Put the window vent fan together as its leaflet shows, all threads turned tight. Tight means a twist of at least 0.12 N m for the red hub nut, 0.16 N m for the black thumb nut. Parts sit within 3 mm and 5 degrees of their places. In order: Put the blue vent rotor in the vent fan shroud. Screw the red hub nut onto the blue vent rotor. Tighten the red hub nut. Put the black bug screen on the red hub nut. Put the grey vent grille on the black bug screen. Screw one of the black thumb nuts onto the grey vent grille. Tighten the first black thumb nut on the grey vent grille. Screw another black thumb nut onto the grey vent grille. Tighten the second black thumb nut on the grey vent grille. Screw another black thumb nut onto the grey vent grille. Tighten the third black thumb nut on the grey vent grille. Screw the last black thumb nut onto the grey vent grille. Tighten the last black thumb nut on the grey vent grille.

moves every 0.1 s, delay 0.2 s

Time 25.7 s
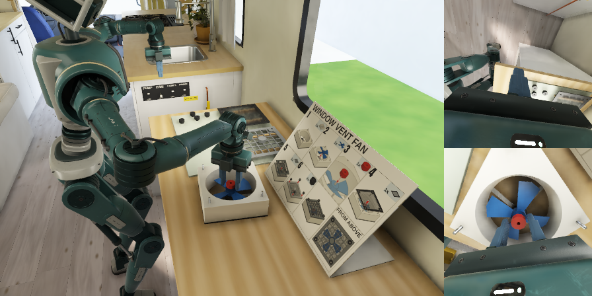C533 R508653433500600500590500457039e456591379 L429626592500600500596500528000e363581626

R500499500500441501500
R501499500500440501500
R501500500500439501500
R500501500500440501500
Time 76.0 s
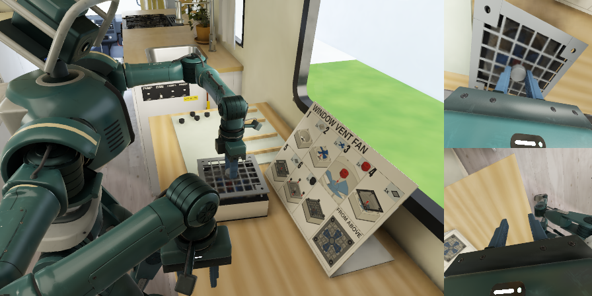C533 R490627334500600503401500485043e431582287 L508641432499600500530500405030e477584501

L500505500
L500506500
L500506500
L500505500
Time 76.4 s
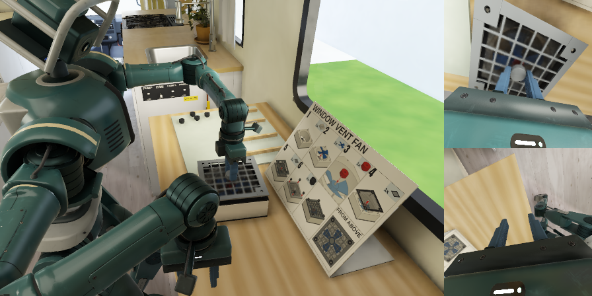C533 R490627334500600503401500485043e431582287 L508644432499600500530500405030e477586500

L500505500
L500505500
L500505500
L500504500
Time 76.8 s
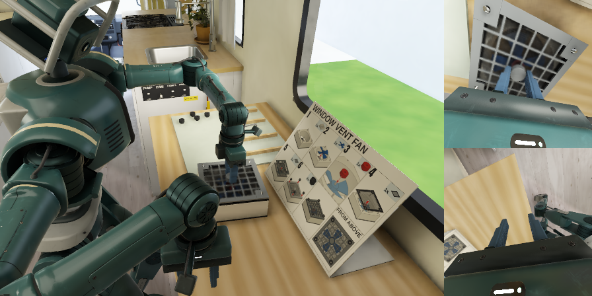C533 R490627334500600503401500485043e431582287 L508646432499600500530500405030e477587500

hold
L500500500
hold
hold
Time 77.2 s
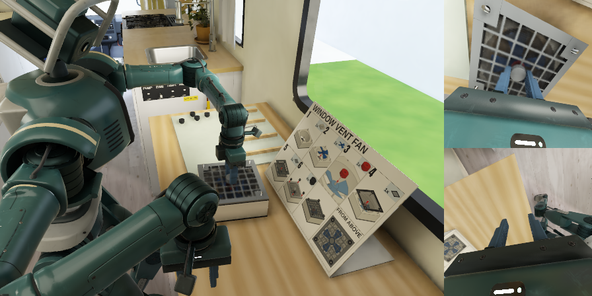C533 R490627334500600503401500485043e431582287 L508647432499600500530500405030e477588500

hold
hold
hold
L500500500500500500516
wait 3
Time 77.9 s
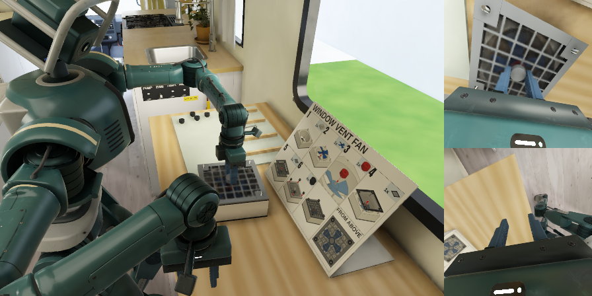C533 R490627334500600503401500485043e431582287 L508647432499600500530500405030e477588500

L500498501
L499489502
L497481506500494500500
L491481521500474500500
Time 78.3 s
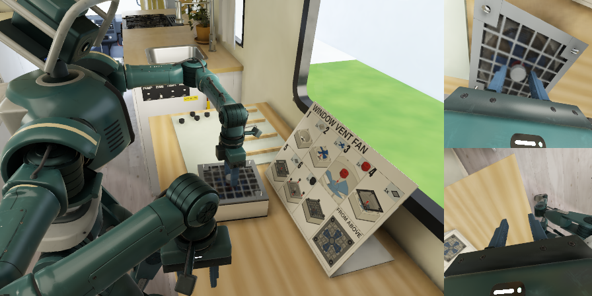C533 R490627334500600503401500485043e431582287 L508647432499600500530500405046e477587500

L484487537500455500497
L479495550500446500500e476496549
L476503556500445501500e469499553
L475506558500444501500e463501552
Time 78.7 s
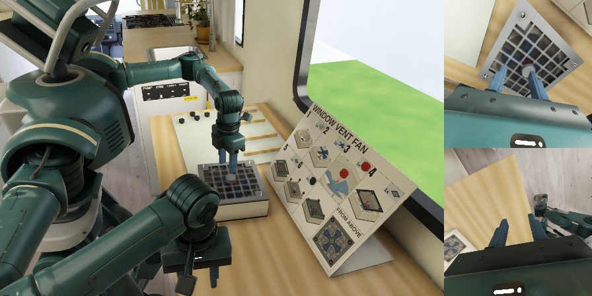C533 R490627333500600503401500485043e431582287 L504639441500600499561499421043e474584510

L475507558500444501500e458502549
L475507558500444501500e454502545
L474508558501444501500
L474509558501444501500
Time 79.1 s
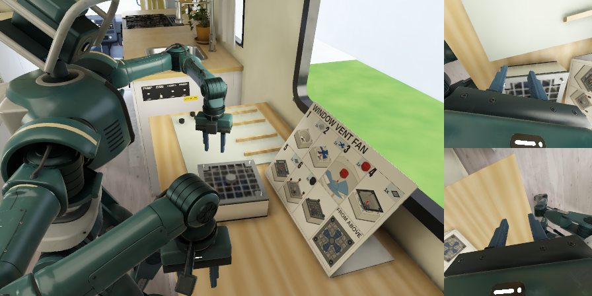C533 R490627334500600503401500485043e431582287 L494641465501600499600499492043e458584532

L475509558500445501500
L476509558500445501500
L475509558500445501500
L475508557500445501500
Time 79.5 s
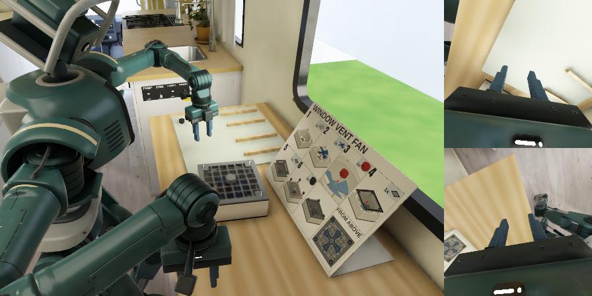C533 R490627334500600503401500485043e431582287 L482645490501600499573500568043e434586548

L476508557500445501500
L476508558501445500500
L476508557501444500500
L477508554500445501500
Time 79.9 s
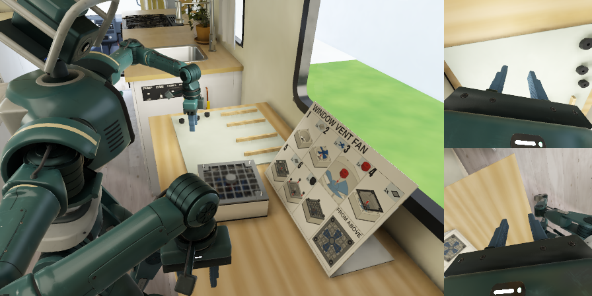C533 R490627334500600503401500485043e431582287 L471648515500600499499501600043e408587555

L479507549500445501500
L482506542500445500500
L485505534500450500500e480500496
Re500500499 L489504525500470500500e487501498
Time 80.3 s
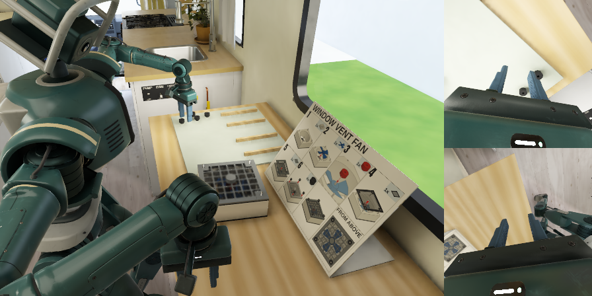C533 R490627334500600503401500485043e431582287 L462651536500600500433500574043e389584553

L493502517e492501499
L497501509501499500500e497500499
hold
hold
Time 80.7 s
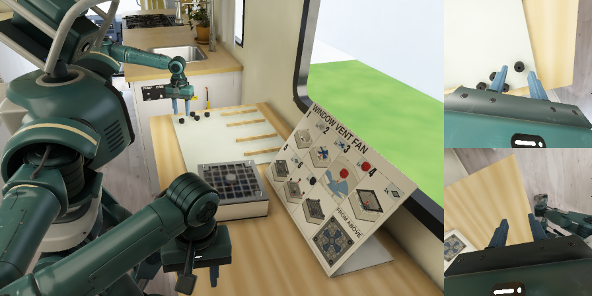C533 R490626334500600503401500485043e431582287 L456653549500600500403500525043e382584552

hold
hold
L500506498500500500493
L500513497
L499516498
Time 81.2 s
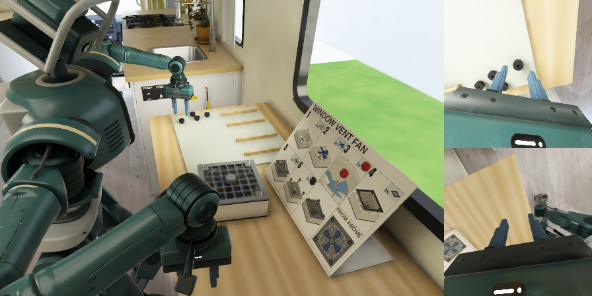C533 R490627334500600503401500485043e431582287 L456653551500600500403500525043e382584552

L500516499
L500513499
L500510499
L500505500
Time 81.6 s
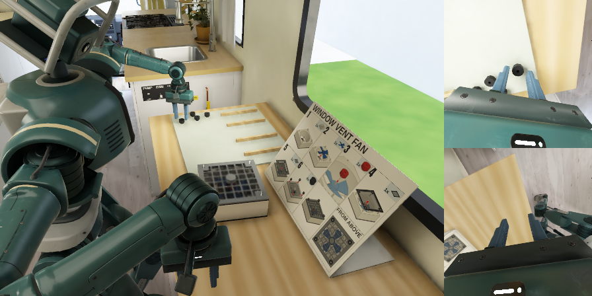C533 R490627334500600503401500485043e431582287 L456659550500600500403500525036e384584552

hold
hold
L500500500499500500482
hold
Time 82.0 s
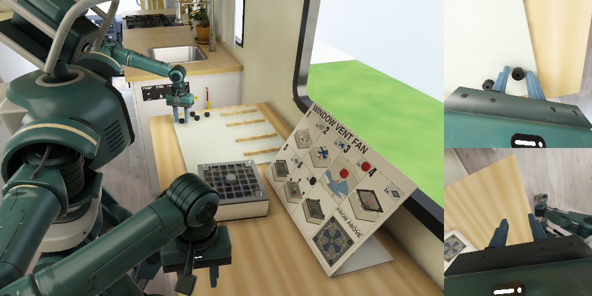C533 R490627334500600503401500485043e431582287 L456662550500600500403500525036e384585552

hold
hold
hold
hold
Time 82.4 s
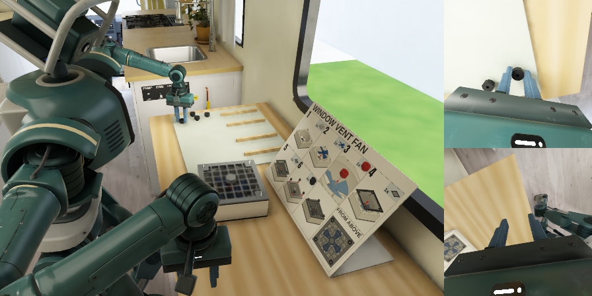C533 R490627334500600503401500485043e431582287 L456662550500600500403500525024e384585552

L500500500500500500490
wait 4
L500489500
L501479496
L504473483
L509474468
L513481453
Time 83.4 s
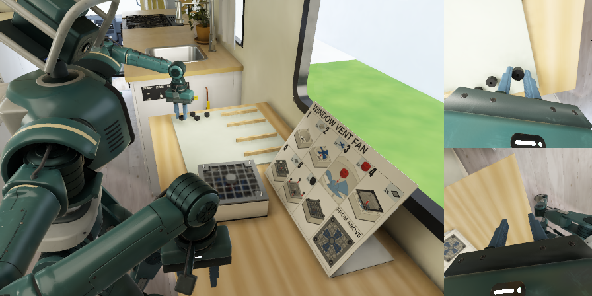C533 R490627334500600503401500485043e431582287 L456656548500600500403500525024e383584552

L515488443
L515491439
L516491439
L516491439500499500500e554501502
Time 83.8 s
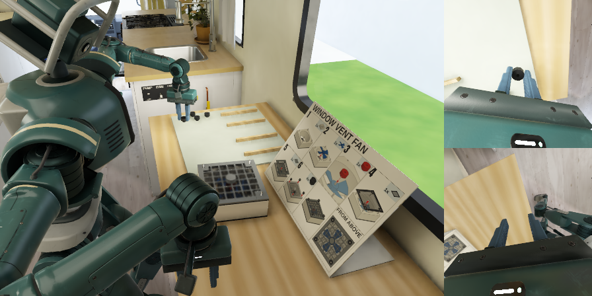C533 R490627334500600503401500485043e431582287 L461649530500600500403500525024e390585554

L516492440e559499497
L516491439e564498491
L516491439
L516491439
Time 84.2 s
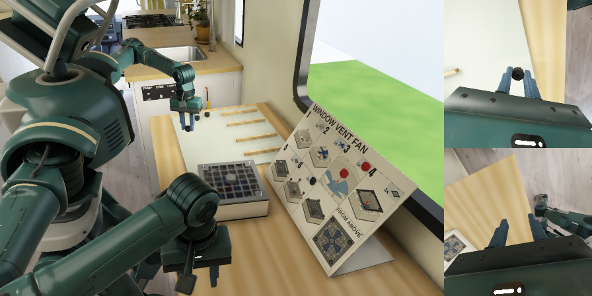C533 R490627334500600503401500485043e431582287 L469645501500600501403500524024e413586554

L516492439
L516492439499499500500e563496463
L516492439e558494456
L516494439
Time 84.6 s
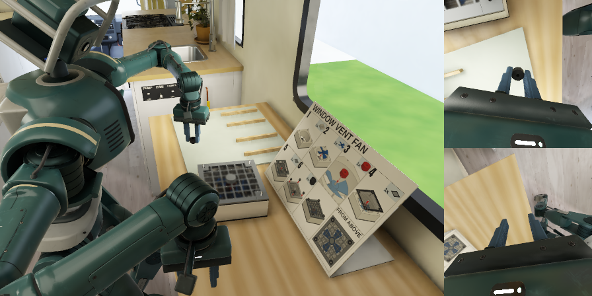C533 R490627334500600503401500485043e431582287 L476641475500600500403500524024e442586545

L516497438500500500500
L516499438
L515500439
L515500442e526498446
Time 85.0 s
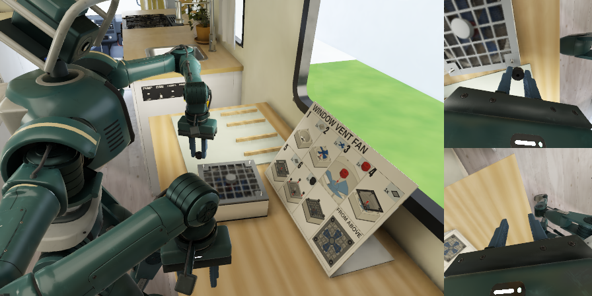C533 R490627334500600503401500485043e431582287 L483639448500600501403499523024e465584524

L514500447
L512500455499499499500
L510501463
L508503473
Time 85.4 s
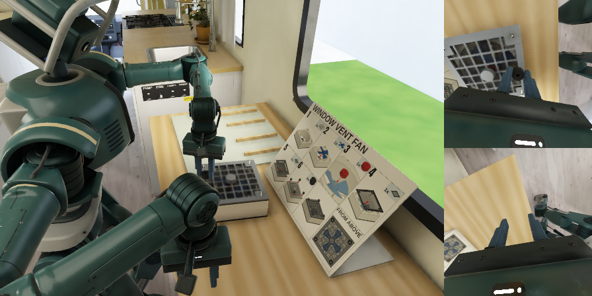C533 R490627333500600503401500485043e431582287 L489639424500600501403499523024e478584500

L506504482
L503503491
hold
hold
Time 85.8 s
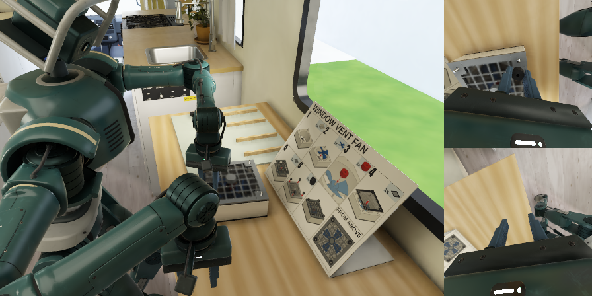C533 R490627334500600503401500485043e431582287 L492640413500600500402500522024e480585487

hold
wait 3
L500500499
L500501497
L499502495
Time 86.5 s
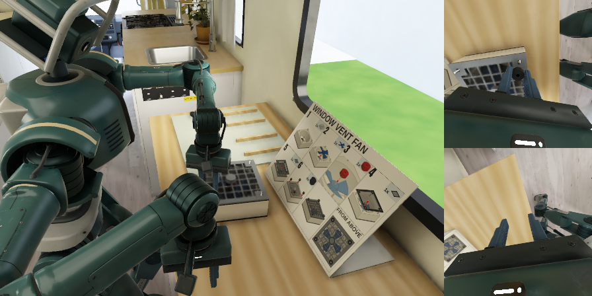C533 R490627334500600503401500485043e431582287 L492640413500600500402500522024e480585487

L499503495
L499503495
L499503495
L499504497
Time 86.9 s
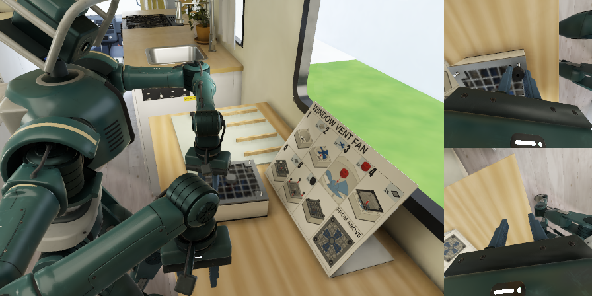C533 R490627334500600503401500485043e431582287 L492641411500600500402500522024e481585485

L500505499
L500506500
L500506500
L500507500
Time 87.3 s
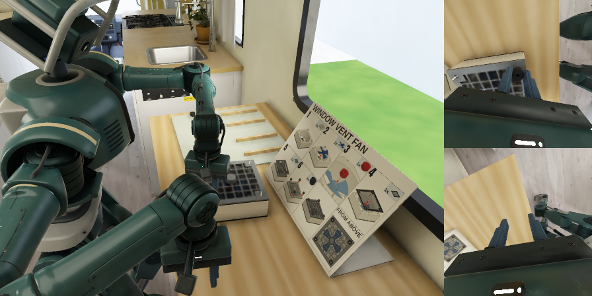C533 R490627334500600503401500485043e431582287 L492643410500600500402500522024e481586484

L500505500
hold
hold
L500501501500524500500
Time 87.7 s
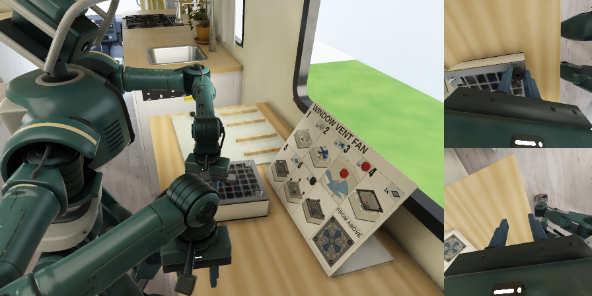C533 R490627334500600503401500485043e431582287 L492645410500600500402500522024e481587484

L500501501500548500500e500498501
L500501501500558500500
L500501501501558500500
L500501501501558500500e500497501
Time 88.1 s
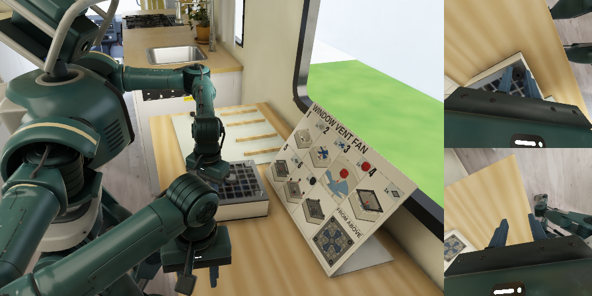C533 R490627334500600503401500485043e431582287 L492645410500600500422500562024e481587484

L500502501500558500500
L501502501500558500500
L501502501500558500500e500498501
L501502501500558500500
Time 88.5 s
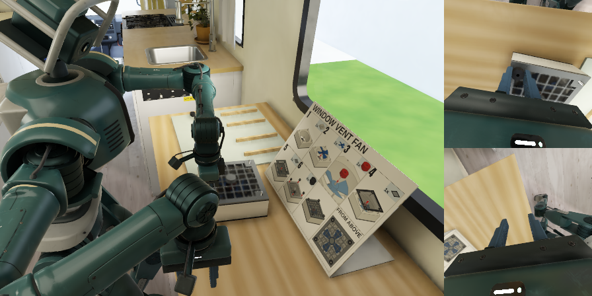C533 R490627334500600503401500485043e431582287 L492645410500600500497500600024e481586484

L501502501500558499500
L501502501500558499500
L501502501501558500500
L501502500501558500500e500498500
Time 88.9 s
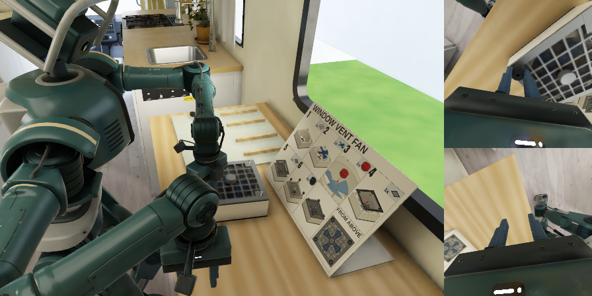C533 R490627334500600503401500485043e431582287 L492645410501600500566500575024e481586484

L501502500500558500500
L501502500500558500500
L501502500500558499500
L501502500500558499500e501497499
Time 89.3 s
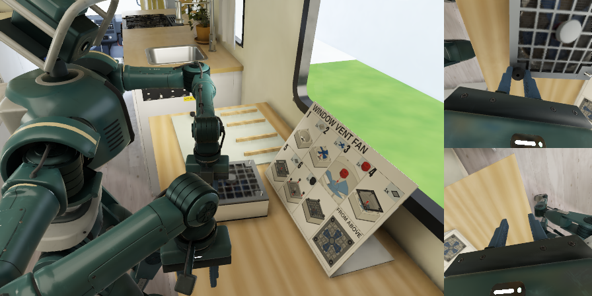C533 R490627334500600503401500485043e431582287 L492645410500600499599500488024e481586484

L501502500500558500500
L501502500500558500500
L500502500500558499500
L500502500500558499500e500498499
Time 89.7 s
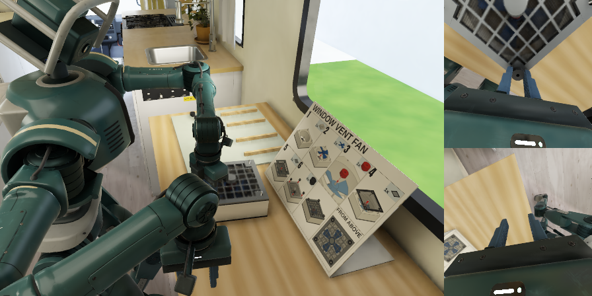C533 R490627334500600503401500485043e431583287 L492645410500600499563499423024e481585484

L500502500500558500500
L500502500500558500500
L500502500500558500500
L500502500500559500500e500500500
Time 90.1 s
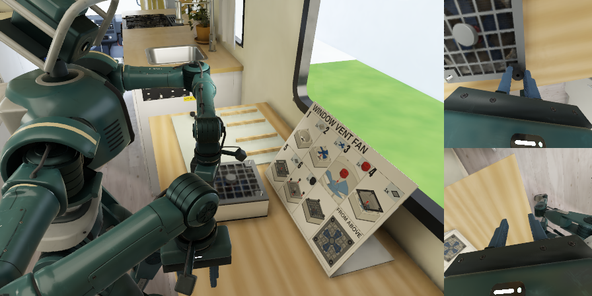C533 R490627334500600503401500485043e431582287 L492645410500600499472499404024e481585484

L500502500500555499500
L500502500500540499500
L500502501500522500512
L500502501501509500500
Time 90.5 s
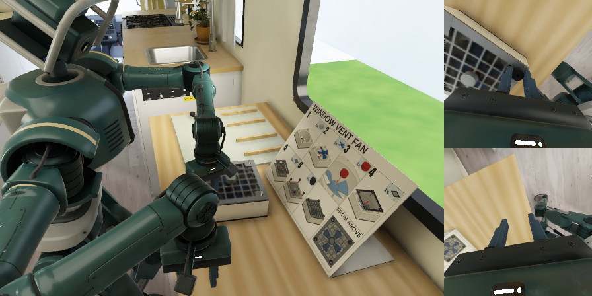C533 R490627334500600503401500485043e431582287 L492645410500600500415500448023e481585484

L500501500500503500500
hold
L500500500500500500500
hold
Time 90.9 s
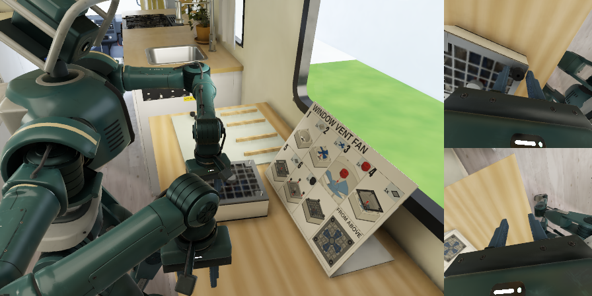C533 R490627334500600503401500485043e431582287 L492646410500600500406500467035e481586484

L500500500
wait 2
L500500500500475500500
L500500501500450500500e500498502
L500500501500440500500
L500500500500440500500
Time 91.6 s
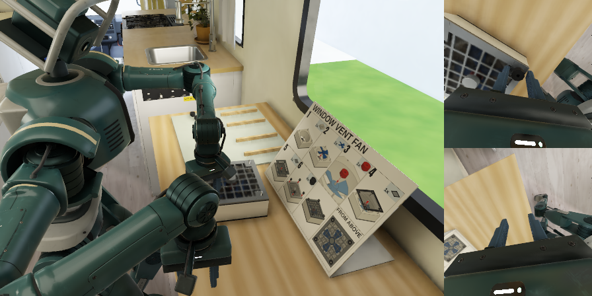C533 R490627334500600503401500485043e431582287 L492646410500600500417500444035e481586484

L500500500500440500500e500499501
L500500500500439500500
L500500500500439500500
L500500500500440500500
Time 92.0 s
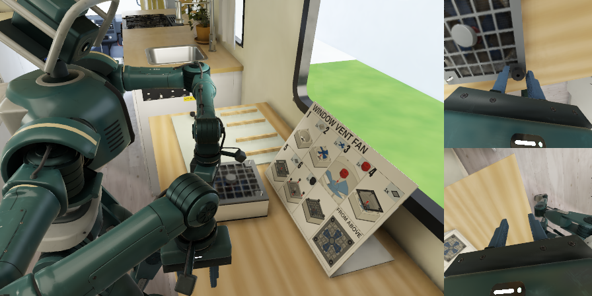C533 R490627334500600503401500485043e431582287 L492645410500600500491500400035e481585484

L500500500500440500500e500498501
L500500500500439500500
L500500500500439500500
L500500500500440500500
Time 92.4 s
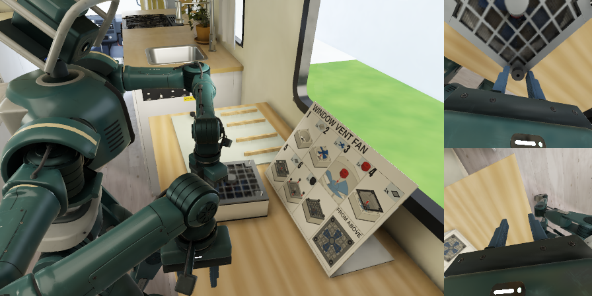C533 R490627334500600503401500485043e431582287 L492645410501600500564499423035e481586484

L500500500500440500500e500499500
L500500500499439500500
L500500500499439500500
L500500500500439501500e500501500
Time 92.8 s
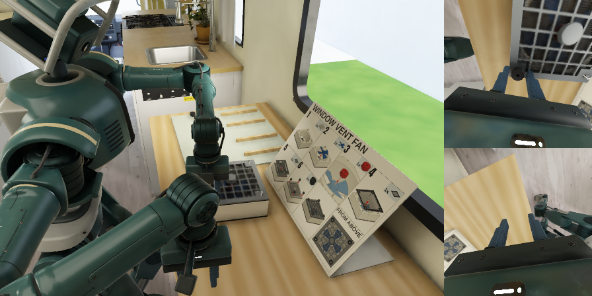C533 R490627334500600503401500485043e431582287 L492645410501600500599499514035e481586484

L500500500500440501500
L500500500500440500500
L500500500500440500500e500500500
L500500500500439500500
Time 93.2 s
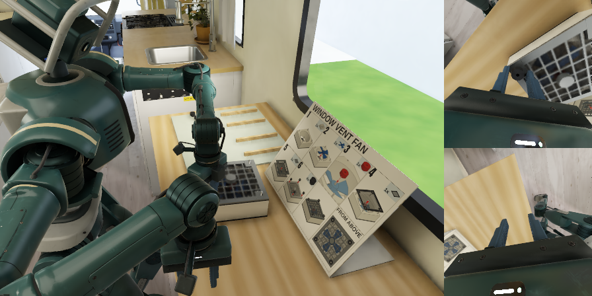C533 R490627333500600503401500485043e431582287 L492645410500600500551500586035e481586484

L500500500500439500500
L499500500500444500483e500500500
L500500500500465500500
L500500500500487500500
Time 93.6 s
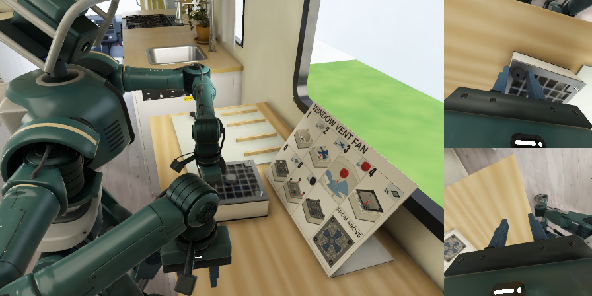C533 R490627334500600503401500485043e431582287 L492645410500600501465499594035e481587484

hold
L500500500500504500500
L500501500500525500500
L500501500500548500490
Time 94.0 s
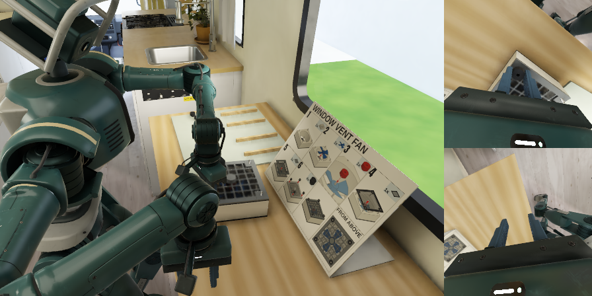C533 R490627334500600503401500485043e431582287 L492645410500600501446499584024e481587484

L500501500500558500500
L500501500500560500500e500497501
L500501500500560500500
L500501500500560500500
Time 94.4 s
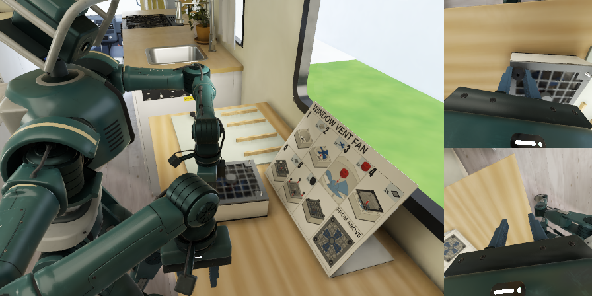C533 R490627334500600503401500485043e431582287 L492645410501600500512499599024e481587484

L500501500500560500500
L500501501500560500500e500499501
L500501501500561500500
L500501501500561500500
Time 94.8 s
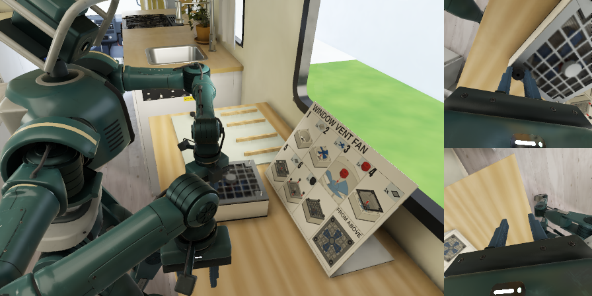C533 R490627334500600503401500485043e431582287 L492645410501600500585499553024e481586484

L500501501500560500500e500499501
L501501501501560500500
L501501501501560500500
L501501501500561500500e500499501
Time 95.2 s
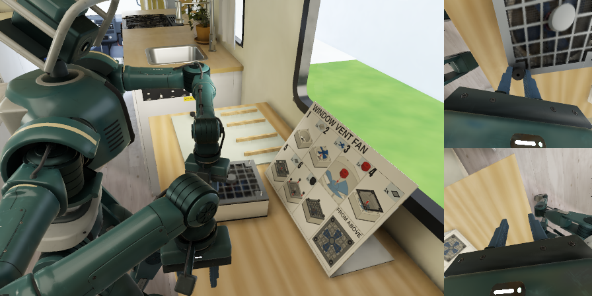C533 R490627333500600503401500485043e431582287 L492645410500600499594499466024e481586484

L501501501500560500500
L501501500500560499500
L501501500500560499500e500497501
L501501500500561499500
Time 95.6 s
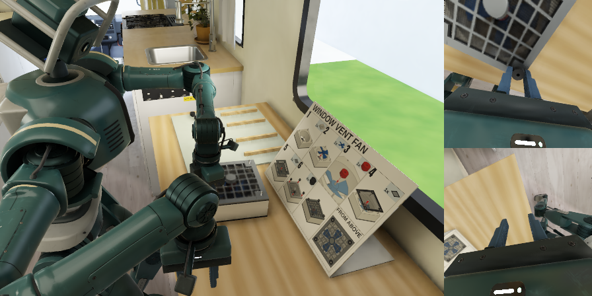C533 R490627333500600503401500485043e431582287 L492645410500600500532500405024e481586484

L501501500500561499500
L501501500500561500500
L501501500500560500500
L501501500500556500511e500497501
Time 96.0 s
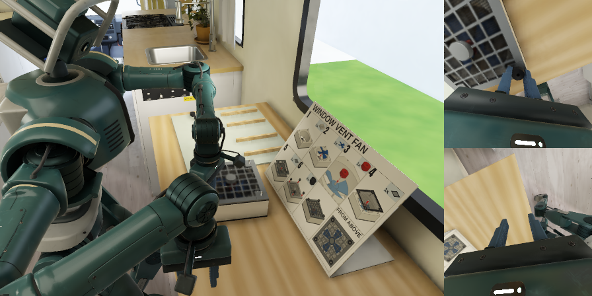C533 R490627334500600503401500485043e431582287 L492646410500600500455500411024e481585484

L501501500500536500500
L500500499500513500500
hold
hold
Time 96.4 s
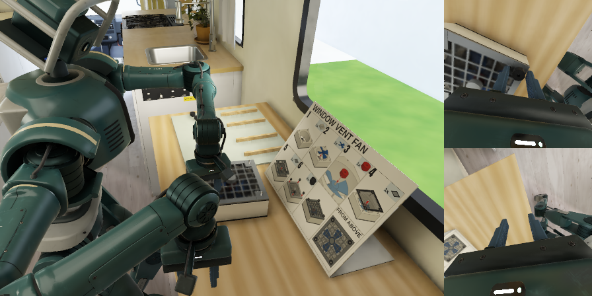C533 R490627334500600503401500485043e431582287 L492646410500600500406500466035e481585484

L500500500
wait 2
L500500500500475500500
L500500500500450500500
L500500500500441500500
L500500500500440499500e500499501
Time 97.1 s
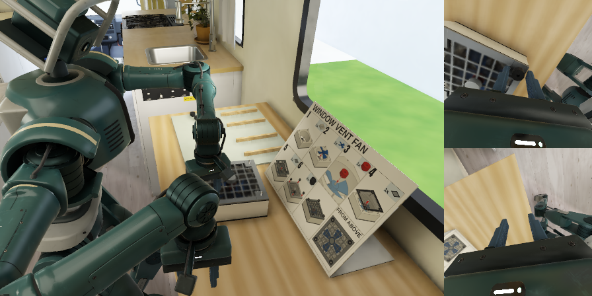C533 R490627334500600503401500485043e431582287 L492646410499600500412500453035e481585484

L500500500500439499500
L500500500500439500500
L501500500499439500500e500499501
L501500500500440500500
